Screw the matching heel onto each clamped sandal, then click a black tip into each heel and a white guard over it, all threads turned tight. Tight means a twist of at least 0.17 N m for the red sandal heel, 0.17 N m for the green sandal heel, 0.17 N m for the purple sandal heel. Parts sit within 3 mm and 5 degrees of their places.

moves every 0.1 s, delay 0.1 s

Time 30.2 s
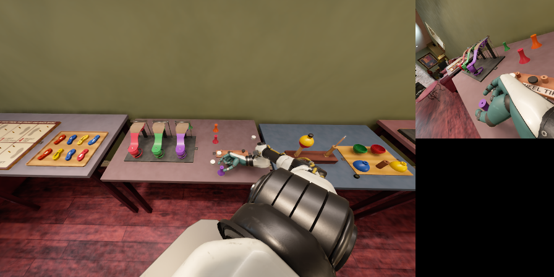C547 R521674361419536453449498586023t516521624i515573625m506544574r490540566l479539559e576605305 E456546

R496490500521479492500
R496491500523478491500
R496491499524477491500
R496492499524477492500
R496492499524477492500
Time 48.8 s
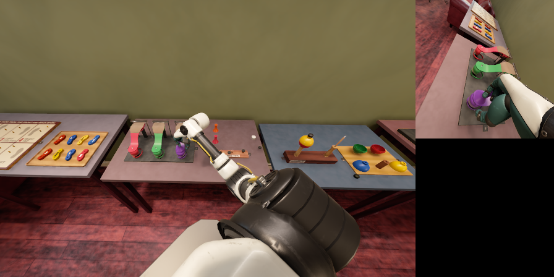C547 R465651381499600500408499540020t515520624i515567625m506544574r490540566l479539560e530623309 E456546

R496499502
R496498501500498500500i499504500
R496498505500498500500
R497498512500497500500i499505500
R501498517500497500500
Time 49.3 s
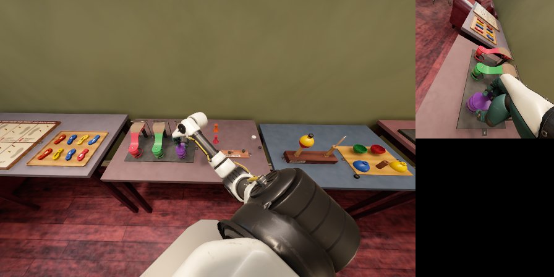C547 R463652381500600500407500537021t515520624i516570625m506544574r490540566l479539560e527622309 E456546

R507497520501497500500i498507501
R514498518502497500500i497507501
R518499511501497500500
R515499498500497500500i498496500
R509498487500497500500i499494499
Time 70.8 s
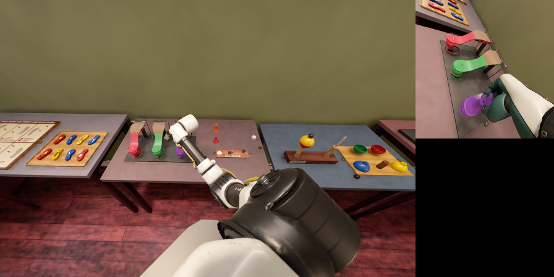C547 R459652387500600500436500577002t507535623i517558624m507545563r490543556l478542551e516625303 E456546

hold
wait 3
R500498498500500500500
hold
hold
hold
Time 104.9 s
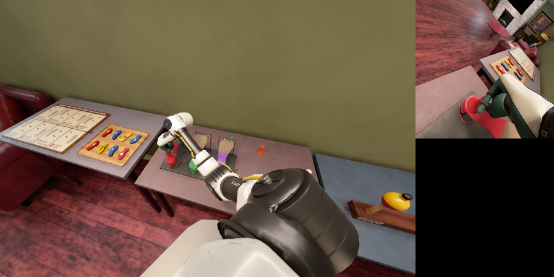C547 R447653369500600500400500490000t500544621i523522609m506545562r490544555l478542550e510620308 E456546

R499498498500500500500
Rt520536479i501494495r500499500
Rt515522486
Rt510517490
R504499501t509516490i502494494
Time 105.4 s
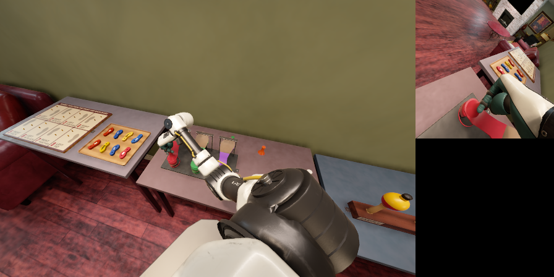C547 R448652370500600500401500490000t510561614i522523610m507547562r490543556l478542551e513620310 E456546

Ri502494495m500498500
Rt507515491i502495496
R500498499500500500500t507514491i502496497m500499500 B500500500
Rt506513491i503495495
Rm499499500
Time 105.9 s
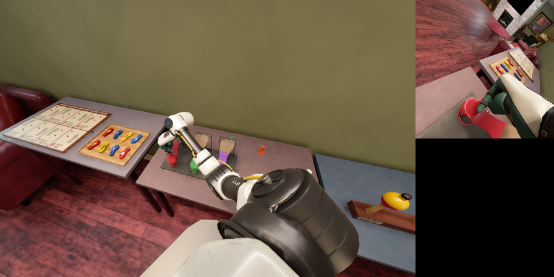C547 R448652371499600500401499490000t511561613i522523610m507548563r490543556l478542551e512620310 E456546

Ri503496497
Ri503498498
Rt506509494i502502502m500501500r500500501l500500501
Rt502490504i499521512m500499504r500499504l501499503
Rt498469509i496541517m500498508r500498508l501498507
Rt497461510i497550516m499499508r500499505l500498505
Rt497455510i498551514
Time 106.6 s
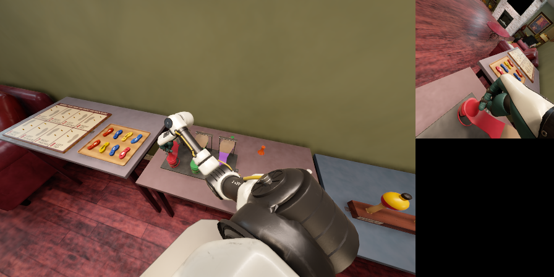C547 R447651371499600500401499490000t510554614i520534613m506547570r490541562l478540557e512620310 E456546

Rt499451508i496553513m500500503r500500502l500500502
Rt502457505i495547505m500499502
Rt505461504i499506500m500498502r500500502
Rt509461504i501490500m500498502r500500502l501500501
Rt509463503i501485500
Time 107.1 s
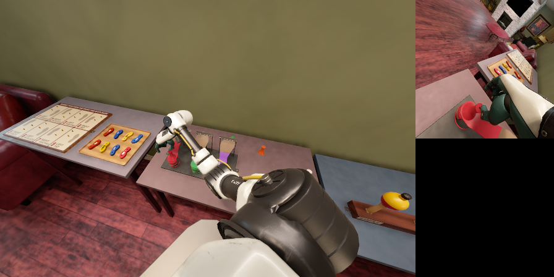C547 R446649371498600501401498489020t511529620i516583626m505545574r490541565l478539559e512619311 E456546

R509511498t509467503r500499501
Rt509469503
Rt508471503i499498500
Rt508472503m501499500
Rt508473503
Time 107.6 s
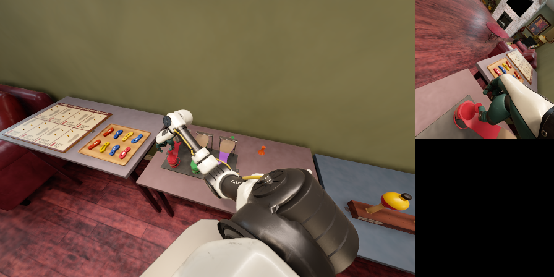C547 R446649372498600501401498489015t513529620i516575626m506545574r490540566l479539559e512619311 E456546

Rt509473504i499499500
Rt509473504
Rt509473504
hold
hold
Rt508472504
Rt507472504
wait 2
Rt507471504
hold
Rt506471504
hold
Rt506470504
hold
Rt506470504
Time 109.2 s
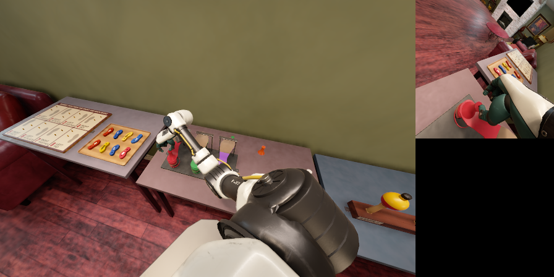C547 R446649372498600501401498489013t513531619i515574626m507544574r490540566l479539559e512619311 E456546

hold
Rt505470504
hold
hold
hold
Rt505469504
hold
hold
hold
Rt504469503
hold
hold
hold
Rt504471504
hold
Rt505472504
Rt505473504
hold
hold
Rt505473504
hold
hold
hold
Rt506473504
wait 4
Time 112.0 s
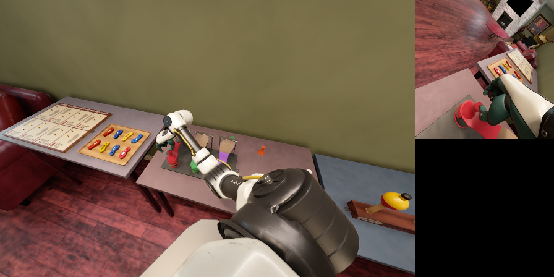C547 R446649372498600501401498489012t513531618i515574626m507544574r490540566l479539559e512619311 E456546

hold
hold
Rt506474504
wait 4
R505510494499498499500
R502511491498495499500t506473504
R500511489498492499500
R502511490498492499500
R505512493498493499500
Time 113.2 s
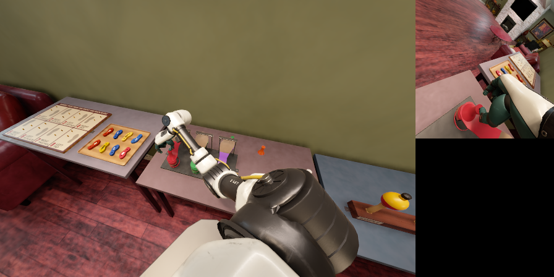C547 R445649370498600501402498482018t510526619i515574626m507544574r490540566l479539559e510619311 E456546

R506512495t510480504
Rt510481504
Rt510482504
Rt510483504
Rt511483504
hold
Rt511480504
hold
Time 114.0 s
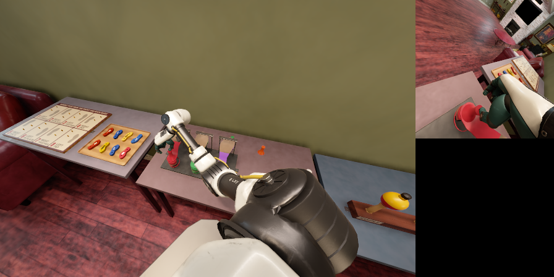C547 R445649370498600501403499477017t510527620i515574626m507544574r490540566l479539559e509618312 E456546

Rt511479504
Rt511478505
hold
R506513495
R511517497t512477504
R519523501t512476503
R522526503t513475503
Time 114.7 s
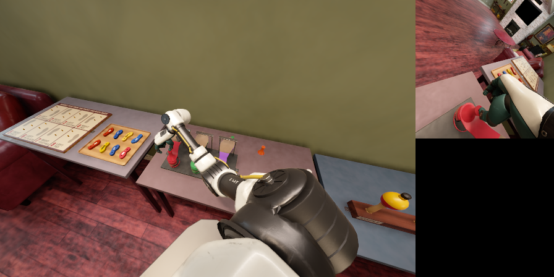C547 R445648370498600502403498477015t510528622i515574626m507544574r490540566l479539559e509618313 E456546

R519526501t512470504
Rt511463505
R511524497t511458505
Rt511454505
Rt511451504
Rt511449503
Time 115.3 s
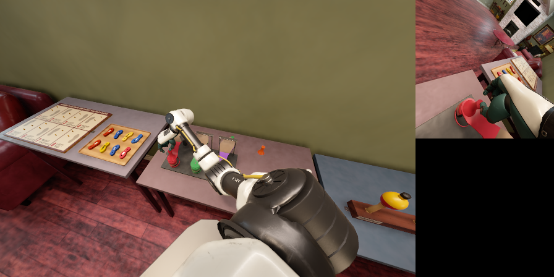C547 R448649372497600502403497477006t514538620i515574626m507544574r490540566l479539559e512618315 E456546

Rt511447502
Rt512448501
hold
Rt513450500
Rt513452501
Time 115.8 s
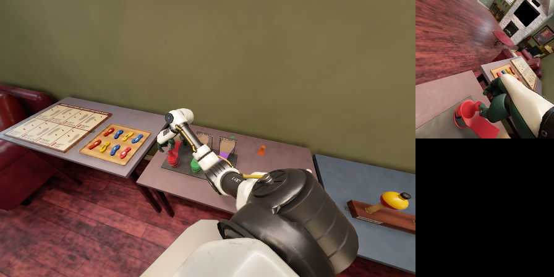C547 R447649372496600502403497477009t513534621i515574626m507544574r490540566l479539559e512618315 E456546

hold
R517529498t512453501
R521535499
R523538500t512453501
R500500501500500500500i500501500
hold
Rt511449502
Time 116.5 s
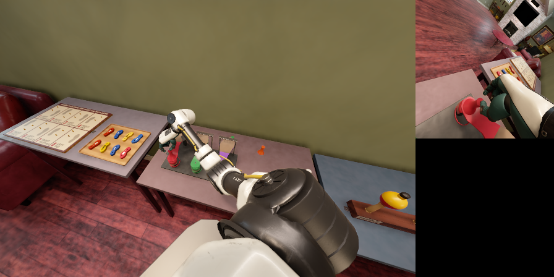C547 R447648373496600503403496477018t516526624i515574626m507544574r490540566l479539559e512617315 E456546

Rt499497499
Rt492523502
Rt492526502
hold
Rt498507499
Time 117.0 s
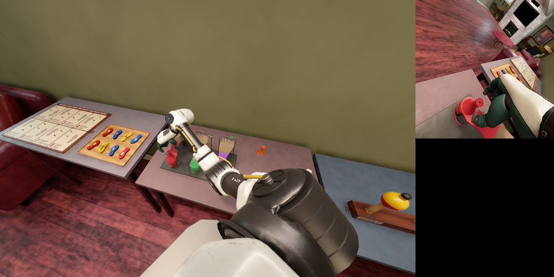C547 R447649372496600502403497477032t517512625i515575626m507544574r490540566l479539559e511618313 E456546

Rt499503499
hold
hold
hold
hold
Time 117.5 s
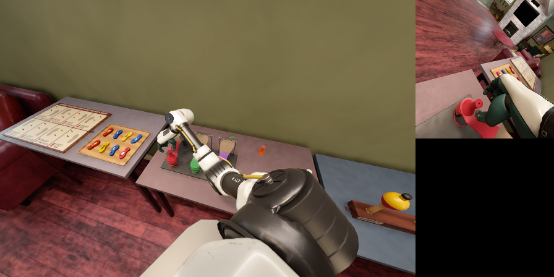C547 R447649372496600502403497477024t515520624i515575626m507544574r490540566l479539559e512618313 E456546

hold
hold
R500499499
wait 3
R503503498
R506507497
R506507497
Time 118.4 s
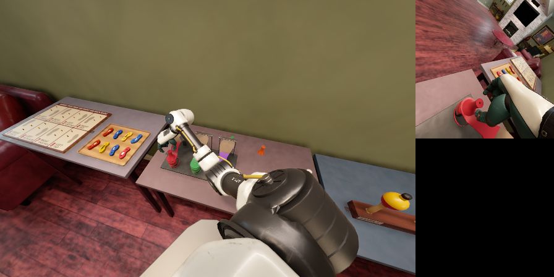C547 R448651372496600502403497477024t515520624i515575626m507544574r490540566l479539559e513618312 E456546

hold
hold
hold
R499498498499500498500t500504500i500494499
R499498499498500496500
R499498499498500496500t500504500i500494500
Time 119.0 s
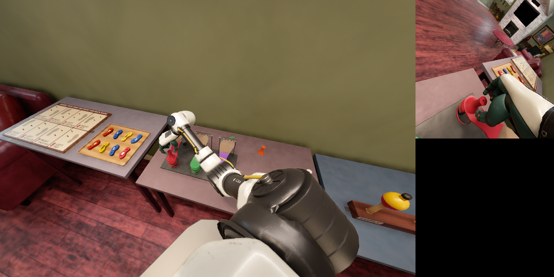C547 R449652371497600501403498477021t515521624i515571625m507544574r490540566l479539559e512618313 E456546

Rt500504500i500496500
Ri500496500
Rt500504500i500495500
Rt500504500
Rt499504500i500496500
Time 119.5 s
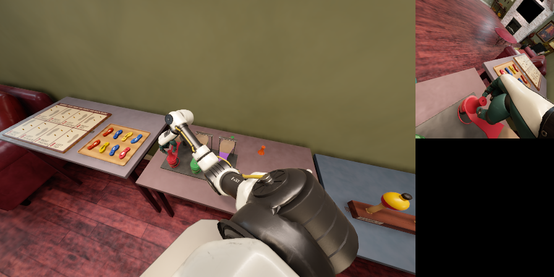C547 R449652371500600500403500477012t515527624i515565625m507544574r490540566l479539559e511618313 E456546

Rt500504500i501495500
Rt500504500i500499500
Rt500505499i501493498
Rt502520493i504479492m500500498r500500498l500500499
Rt504533485i507467483m500500497r500500497l500500497
Rt505538481i507462478m500500497r500500497
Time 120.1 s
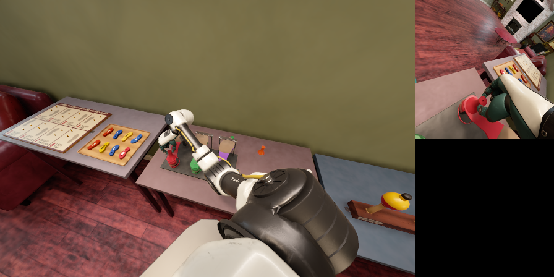C547 R449652372500600500403500478005t515532624i517561625m507544572r490540564l479539558e511618313 E456546

Rt506540478i508460475m500500497r500500497l501501497
Rm500500497r500500497
R500497497m500500497r500500497l501501498
Rt506538479m500500497r500500497l500500498
hold
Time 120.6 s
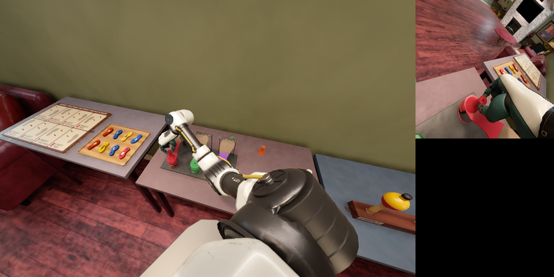C547 R449652371500600500403500478003t515534623i516561625m507544568r490540560l479540554e511618312 E456546

R500497497500511500500m500500497r500501497l500500498
R500498496500531500500
R500497496500536500500t507538479m500500497l500501498
R499497496500524500500
R499497498t513537480m500501498r500501499l500501499
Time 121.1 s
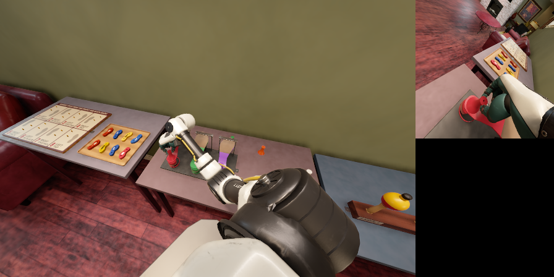C547 R449652371500600500401500510003t508534623i516560625m507544564r490541557l478541551e514622307 E456546

hold
Rt515538479i508461476r499502499
R500497498501503500500
R499497498501517500500
R499497497500530500500t516538479i508461477
R499497497500527500500
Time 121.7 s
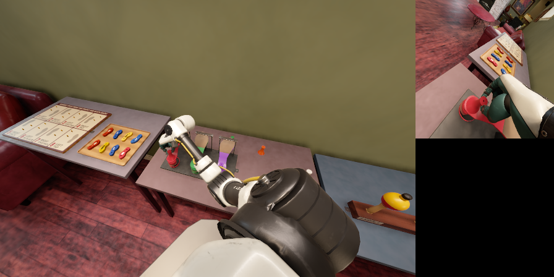C547 R449652371500600500403500526003t508535623i517560624m507545563r490543556l478542551e513625301 E456546

Rt518538479i508462477
hold
Rt520538478
hold
R499496497500504500500
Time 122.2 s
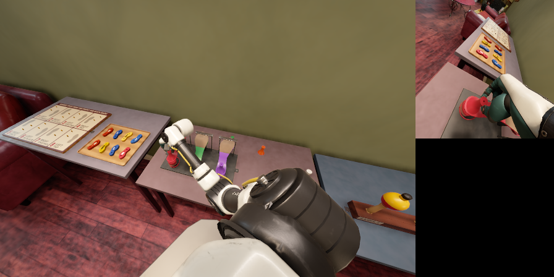C547 R449652371500600500409500542002t507535622i516560624m507545563r490543556l478542551e512626299 E456546

R499496497500510500500t521538478
R498496497500512500500
Rt522538478i508463478
hold
hold
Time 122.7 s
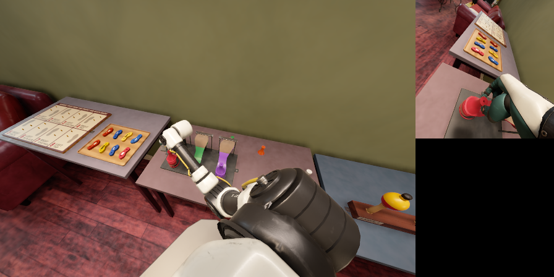C547 R449652371500600499415500552002t507535622i516560624m507545563r490543556l478542551e511627296 E456546

hold
hold
Rt522539477
hold
hold
R500498498500500500500
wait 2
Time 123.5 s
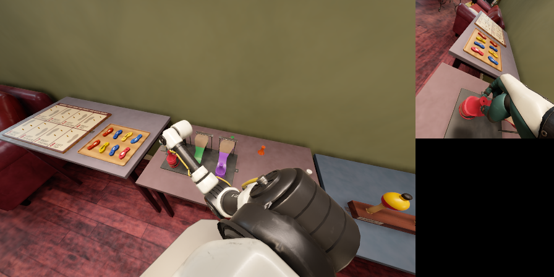C547 R449652371500600499414500552002t508535622i516560624m507545563r490543556l478542551e511627297 E456546

hold
Rt520537480i507466481
Rt510517494i502483494
Rt500499500i500501500
Rt500498500i500503500
Rt501497500i500504500
Rt505488500i500511500m500499504r500499502l500499501
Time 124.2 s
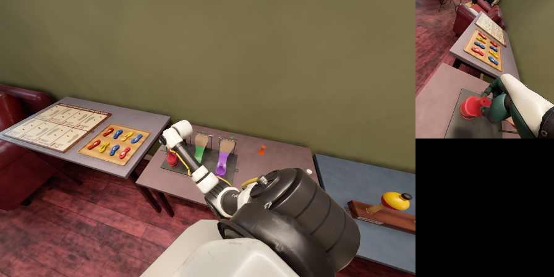C547 R449652371500600499414500552008t506531623i516563625m507545563r490543556l478542551e511627297 E456546

Rt508487501i499512500m500498507r500498506l501498505
Rt506491501i499506500m500498507r500499505l500499504
Rt504498501m499500506r500499503l500499503
Rm499501504r500500502l501498503
Ri500500501m500501503r500500502
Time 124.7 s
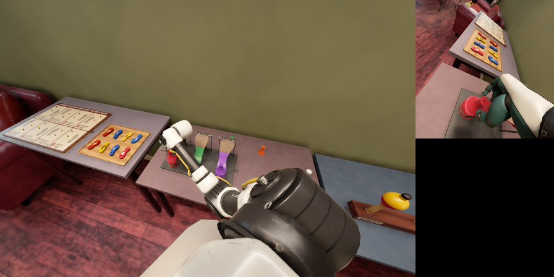C547 R449652371500600499415500552023t514520624i515572625m506543572r490541561l478540555e511627297 E456546

Rm500500502r500500502l501499502
Rr500500502l500500502
Rr500500502
Rr500500502l500501501
R499493498
R499485498r500499501
R505475502501502500500
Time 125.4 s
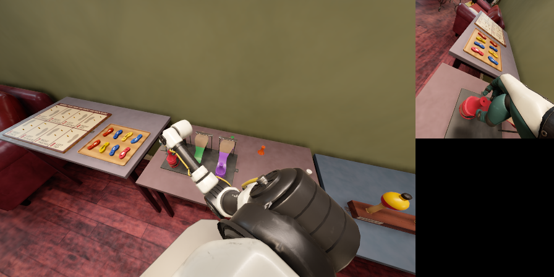C547 R449650371500600499415500552022t515521624i515573626m506543574r490541566l478539559e511627297 E456546

R517467508501503500500
R535464518500505500500
R551466527500506500500
R561474533500508500500
R565481534500509500500
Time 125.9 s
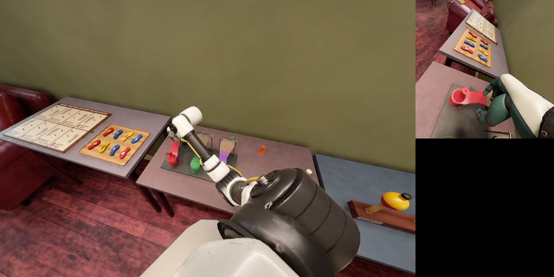C547 R466636380500600500419500559022t515521624i515573626m506543574r490540566l478539559e528622309 E456546

R566488534499510500500
R565494533500511500500
R566500534500512500500
R565506533500512500500
R566511534500511500500
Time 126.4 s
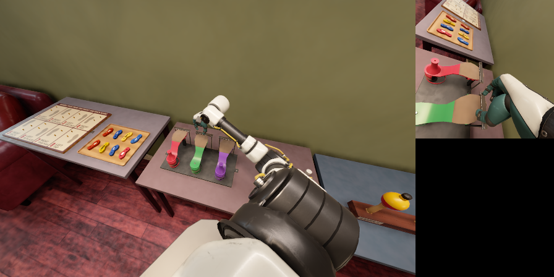C547 R494634395500600500430500571022t515521624i515573626m506543574r490540566l478539559e557608317 E456546

R565517533501511500500
R563523532501511499500
R561528530500511499500
R558534529500510500500
R555540527501510500500
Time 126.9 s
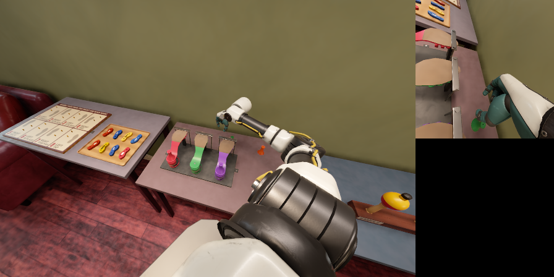C547 R527647411500600499445501584022t515521624i515573626m506543574r490540566l478539559e575592319 E456546

R546545522501508500500
R534545516501507499500
R519538509500504499500
R508527503500503499500
R501514500
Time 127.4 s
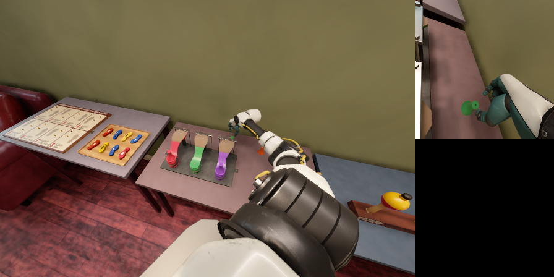C547 R543666419499600499454500589022t515521624i515573626m506543574r490540566l478539559e565600320 E456546

R499505498
hold
hold
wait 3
R499497499
hold
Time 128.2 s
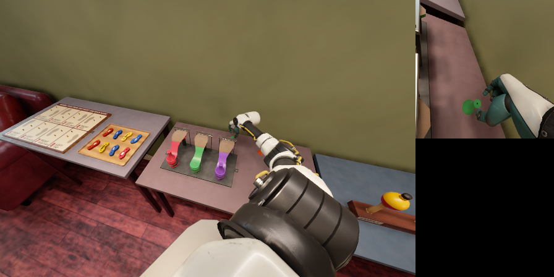C547 R543668419500600500454500589022t515521624i515573626m506543574r490540566l478539559e563601320 E456546

R499497499
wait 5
R499502498
R499506497
R499512497
R499514497
R499513497
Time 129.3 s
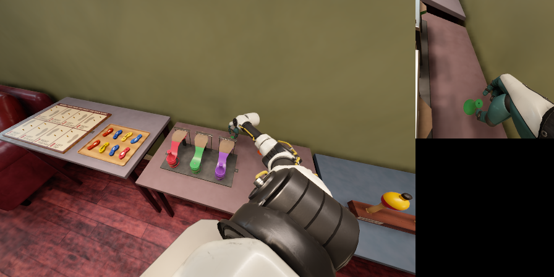C547 R543671419500600500454500589022t515521624i515573626m506543574r490540566l478539559e561603320 E456546

R499510498
R500505499
hold
R499498498
hold
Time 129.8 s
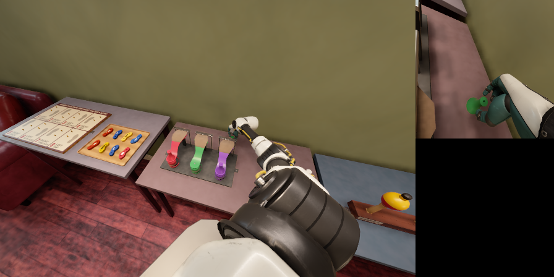C547 R543675419500600499454500589022t515521624i515573626m506543574r490540566l478539559e558604320 E456546

hold
Rt500504501i499494500
hold
Rt500505500i500493499
Rt500506500i501493500
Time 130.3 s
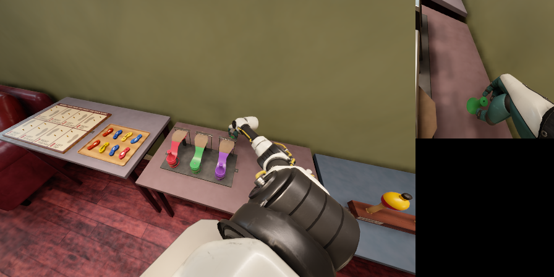C547 R543675419500600500454500589018t515523625i515569626m506543574r490540566l478539559e558604320 E456546

Rt500506500i501494500
Rt500505500i500495500
Rt500505500i500494500
Rt500502499i500497499
Rt501509497i502491497m500500499r500500499
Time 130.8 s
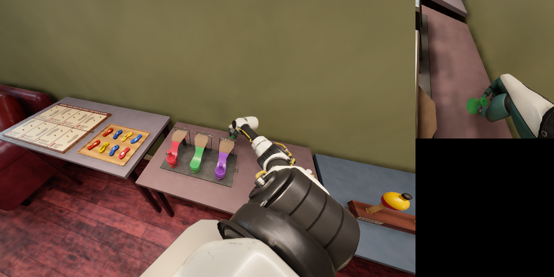C547 R543675419500600500454500589008t515530625i515561626m506543574r490540566l478539559e558604320 E456546

Rt502517494i503484494m500500497r500500497l501500497
Rt502521493i503481493
Ri503481492m500500497r500500497
Rm500500497r500500497l501501498
Rm500500497l501501498
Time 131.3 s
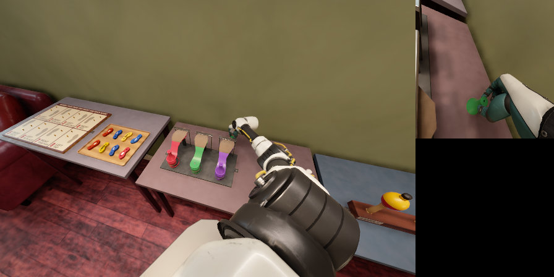C547 R543675419500600500454500589005t515531624i516560625m506544571r490540563l479539556e558604320 E456546

Rm500500497r500500497l500501498
hold
Rt503520493m500500497r500501497l500500498
hold
R500494498m500500497r500501498l500501498
R500488498
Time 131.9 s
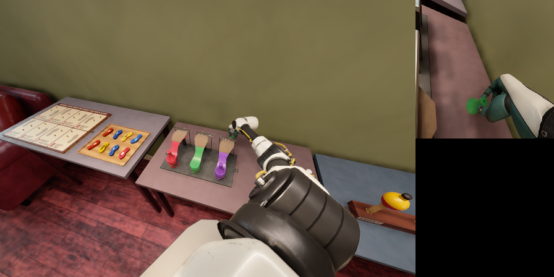C547 R543675419500600500454500589005t515532624i516560625m506544565r490541558l479540552e559604320 E456546

R499475498500497500500
R497462497500494500500m500501498r500501499l500501499
R492447495500489500500
R486438491500484500500
R477433485500480500500r499502499
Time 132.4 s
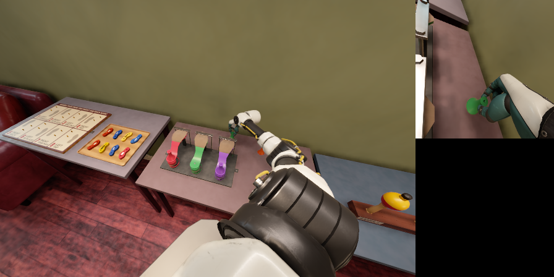C547 R541660418500600500446500584005t515532624i516560625m506545562r490542556l478542551e570595320 E456546

R468434480500478500500
R460440474500476500500
R454446469499474501500
R450454465499473501500
R446461461499472501500
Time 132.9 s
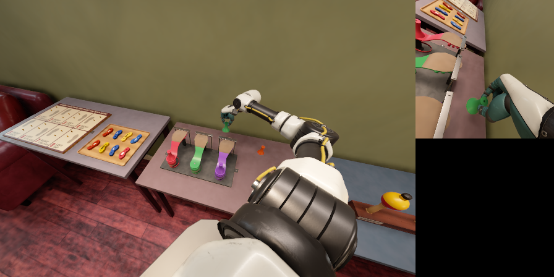C547 R526635409501600500421500562005t515532624i516560625m506545562r489543556l478542551e579578322 E456546

R445472457499472501500
R443482453499472501500
R444494451500473500500
R445504450500474500500
R448515449500476500500
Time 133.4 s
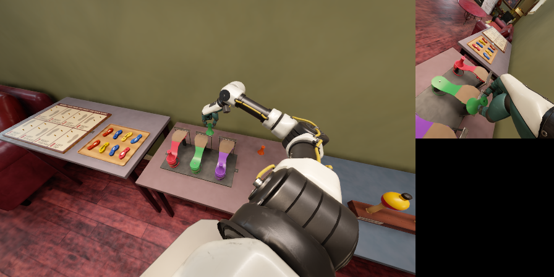C547 R500623389500600500402500520005t515532624i516560625m506545562r489543556l478542551e573585324 E456546

R452525450499477501500t504520494
R461532455499480500500
R471535463499484500500
R482531474500489500500
R491524484500494500500
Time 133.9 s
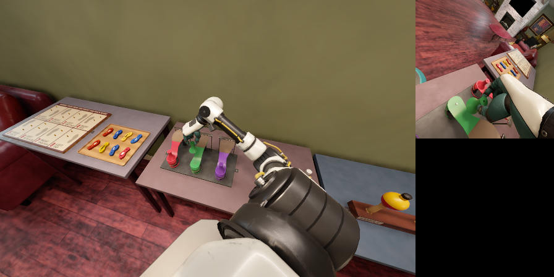C547 R479637367500600499401500483006t516532624i516560625m506545562r489543556l478542551e552612316 E456546

R496514493500497500500
R499506497
hold
hold
hold
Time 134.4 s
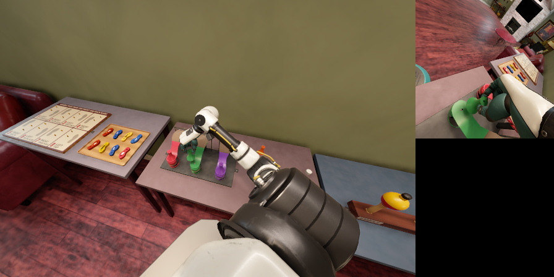C547 R477643364500600499402500479006t516532624i516560625m506545562r489543556l478542551e550614314 E456546

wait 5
R500499499
hold
hold
R504500497
R509502494
R513506491
R513509490
